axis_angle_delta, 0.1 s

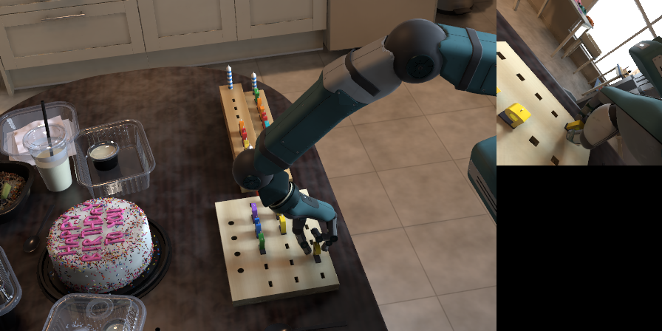R 160 468 45, -17 -1 -99, 2 -100 0, 9, tips 15 29 124, 15 64 125, 7 44 74. Base. Camera -741 671 1016, 77 -7 -63, -13 -99 -6

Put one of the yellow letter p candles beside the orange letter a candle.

position: 0.0 0.0 0.0; rotation: 0.01 -0.68 0.74 0.1; gripper: 0.3; thumb: 0.0 0.5 0.0; index: 0.0 -0.3 0.1; middle: 0.0 0.0 0.0
base: 0.0 0.0 0.0
